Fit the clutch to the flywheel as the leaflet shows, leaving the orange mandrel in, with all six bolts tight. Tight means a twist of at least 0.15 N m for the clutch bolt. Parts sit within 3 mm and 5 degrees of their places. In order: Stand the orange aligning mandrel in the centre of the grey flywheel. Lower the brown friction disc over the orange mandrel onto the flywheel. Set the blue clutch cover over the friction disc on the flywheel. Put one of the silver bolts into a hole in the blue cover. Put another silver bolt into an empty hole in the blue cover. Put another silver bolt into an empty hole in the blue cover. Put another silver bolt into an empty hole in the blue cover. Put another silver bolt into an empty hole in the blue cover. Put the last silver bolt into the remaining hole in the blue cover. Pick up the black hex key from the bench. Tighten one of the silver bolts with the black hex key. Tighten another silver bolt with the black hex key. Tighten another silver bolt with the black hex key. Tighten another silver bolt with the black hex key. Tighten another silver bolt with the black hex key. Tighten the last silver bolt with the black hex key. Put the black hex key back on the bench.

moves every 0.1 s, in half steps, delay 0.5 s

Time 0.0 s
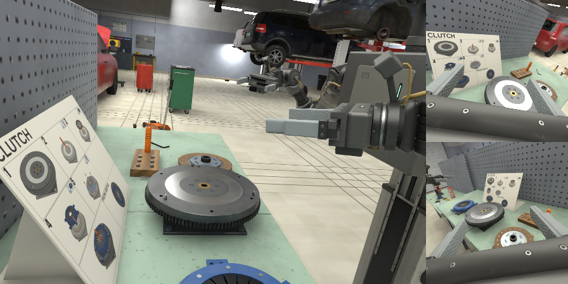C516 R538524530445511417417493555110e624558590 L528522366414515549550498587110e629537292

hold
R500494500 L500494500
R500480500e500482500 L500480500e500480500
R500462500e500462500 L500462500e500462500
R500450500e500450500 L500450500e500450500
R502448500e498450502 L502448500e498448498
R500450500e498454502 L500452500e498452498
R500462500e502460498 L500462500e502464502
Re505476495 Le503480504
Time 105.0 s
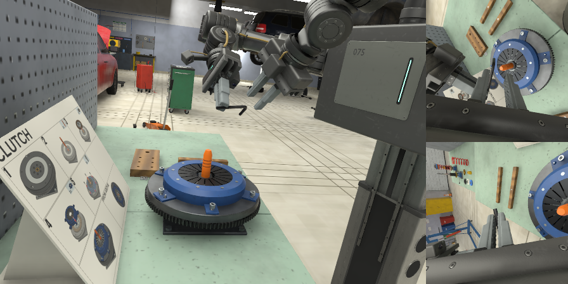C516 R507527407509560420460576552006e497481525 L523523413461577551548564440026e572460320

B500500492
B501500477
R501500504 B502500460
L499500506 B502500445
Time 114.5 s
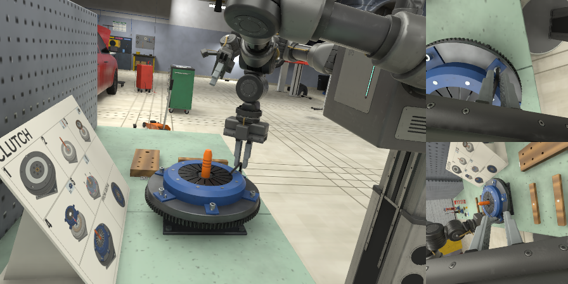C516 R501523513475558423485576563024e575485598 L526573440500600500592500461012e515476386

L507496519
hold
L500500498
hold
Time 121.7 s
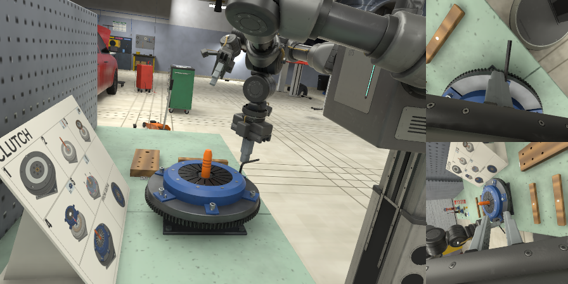C516 R501523513475558423485576563024e575485598 L532572449499599511566508426000e516475391

L450502507509500519500
L459504511
L468502514
L470502514
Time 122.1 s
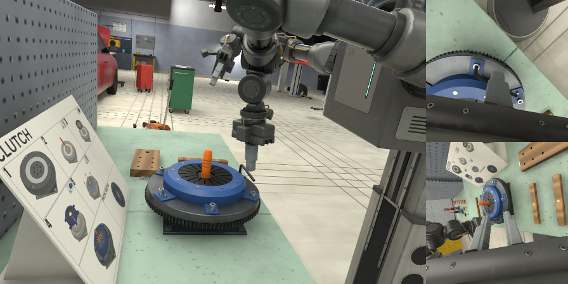C516 R501523513475558423485576563024e575485598 L531572432509600496563491423000e515473383

L475502510
hold
hold
L502496489501498504517
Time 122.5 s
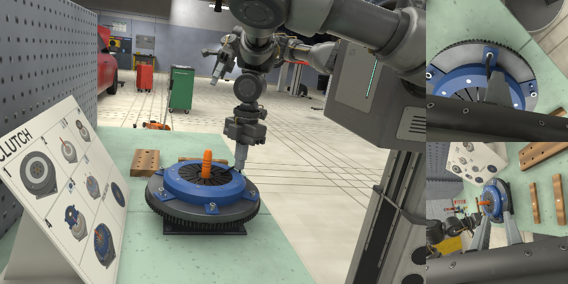C516 R502523513475558423485576563024e576485598 L524572433501600500563499422000e516472381

L518490476
L523482484502496502500
L519478505504494499500
L508484533504492497500
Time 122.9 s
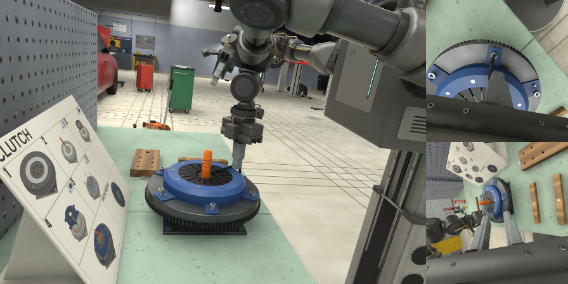C516 R502523513475558423484576563024e575485598 L523572434502600500563498422000e516472382

L499498551504492497500
L496514543502494498500
L496522521
L499524504
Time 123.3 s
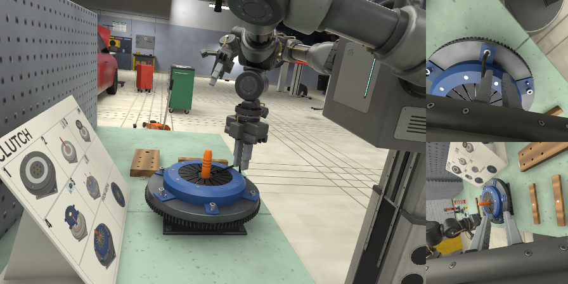C516 R501523513475558423485577563024e575485598 L525570432501600501564500424017e516471379

L502520498
L502512498
hold
hold
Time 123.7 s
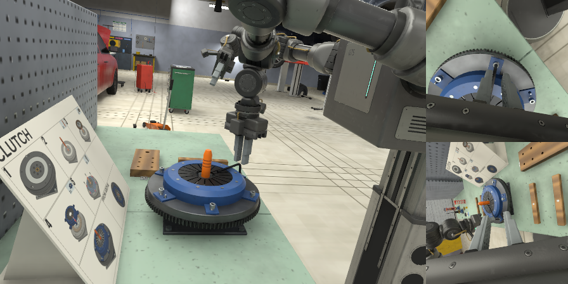C516 R501523514475558423485577563024e575485598 L526570440503600502568500427017e516471384

L500500502
hold
L502500500500500500483
hold
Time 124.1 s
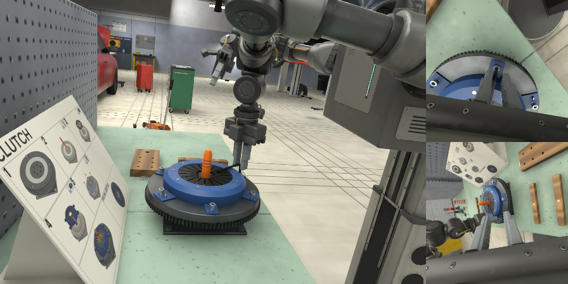C516 R501523513475558423485576563024e575485598 L526573439503600502568500427017e515475385

hold
hold
hold
hold
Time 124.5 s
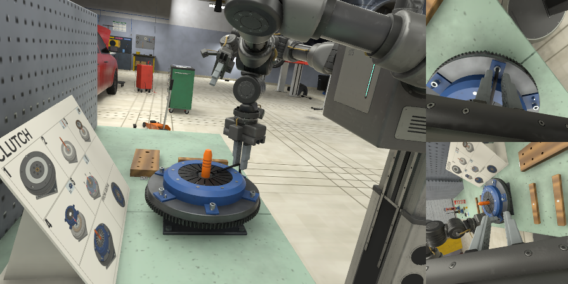C516 R501523513475558423485576563024e575485598 L526573440503600502568500427017e515475385

L500496498e502490500
L500488498
L500478498500496500500
L500468498500492500500
L502464500500482500500
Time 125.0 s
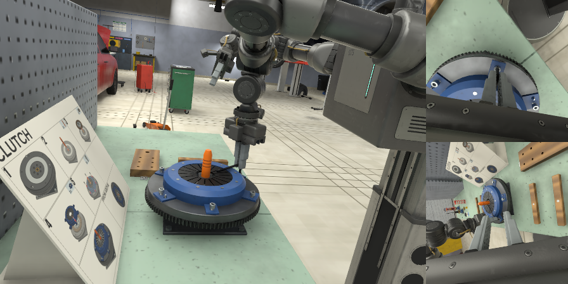C516 R501523513475558423485576563024e575485598 L526573440502600502568500427005e515475385

L500460500498472500500
L491464508498464500500
L479478518498460500500
L468492528498460500500
